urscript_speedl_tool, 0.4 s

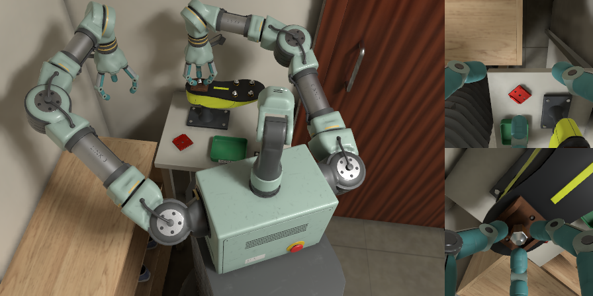R -62 874 954, 0 100 0, 13 0 -99, 25, tips 0 -21 146, 18 11 146, -18 10 146. L -306 825 859, 0 100 0, -39 0 92, 72, tips 0 44 146, 38 -22 147, -38 -21 147. Base. Camera 1069, 1 79 61, 100 -1 0

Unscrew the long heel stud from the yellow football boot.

speedl(in_tool([-0.001, 0.000, 0.003, 0.00, 0.00, 2.04]), a=5) # right
rq_move(235) # right
set_thumb([0.000, 0.018, -0.006]) # right
set_index([-0.023, -0.014, -0.010]) # right
set_middle([0.025, -0.014, -0.010]) # right
speedl(in_tool([0.000, 0.000, 0.000, 0.00, 0.00, 0.00]), a=5) # left
rq_move(126) # left
set_thumb([0.000, 0.000, 0.000]) # left
set_index([0.000, 0.000, 0.000]) # left
set_middle([0.000, 0.000, 0.000]) # left
set_base([0.000, 0.000, 0.000])
